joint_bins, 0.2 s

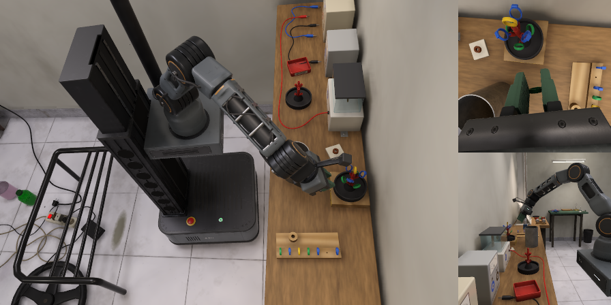R joints 47 29 87 35 50 104, 500 -354 161, 53 8 -85, 17 -99 1, 20. Torso joints 462. Base. Camera 376 -771 1028, -13 52 -84, 99 1 -15

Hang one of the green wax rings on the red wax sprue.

112 104 150 116 127 129 53 128 128 128 128
